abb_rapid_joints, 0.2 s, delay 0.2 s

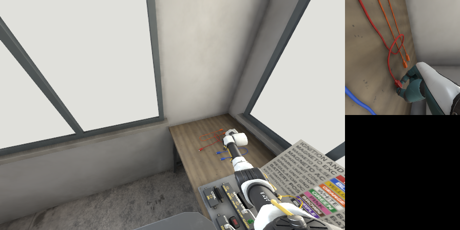R joints 27 30 42 9 -25 -28, 526 -636 14, 6 -60 -80, 100 9 0, 1, tips 15 36 124, 16 58 126, 7 45 62, -10 43 56, -22 41 51. Torso joints 442. Base. Camera 84 -41 738, 75 -19 -63, -25 -97 -1
MoveAbsJ [27.4,30.4,41.6,8.8,-25.1,-27.8], vmax, fine, tool0;
g_MoveTo 0.8;
Set_thumb [15.1,35.9,124.3];
Set_index [15.7,58.2,125.8];
Set_middle [6.9,45.2,62.4];
Set_ring [-9.8,42.9,55.8];
Set_little [-21.6,41.3,51.1];
Set_torso [442.3];
Set_base [0.0,0.0,0.0];

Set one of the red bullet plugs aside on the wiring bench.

MoveAbsJ [27.4,30.4,41.4,8.7,-25.1,-27.9], vmax, fine, tool0;
g_MoveTo 4.9;
Set_thumb [15.1,32.3,124.5];
Set_index [15.2,61.4,125.9];
Set_middle [6.8,45.3,62.4];
Set_ring [-9.9,43.1,55.6];
Set_little [-20.8,40.4,51.8];
Set_base [-0.2,0.0,0.0];
